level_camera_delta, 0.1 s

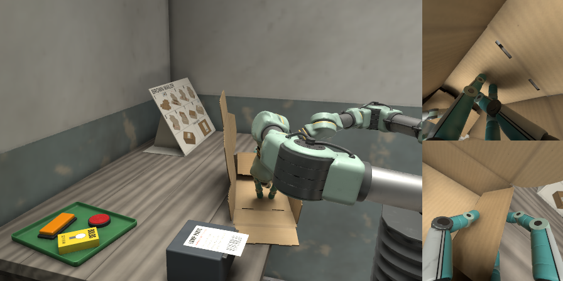R 172 413 1108, -83 56 3, 3 0 100, 48, tips 0 -35 146, 26 18 145, -23 19 145. L 159 444 921, 5 94 34, -31 34 -89, 31, tips 0 -33 130, 14 -15 156, -15 -8 156. Base. Camera 1286, 0 29 96, 100 0 0

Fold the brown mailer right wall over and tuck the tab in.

R492501502500500500498t500502500i500500500m500500500 L498513502498499502497t500500500i498505499m500500500 B500500500
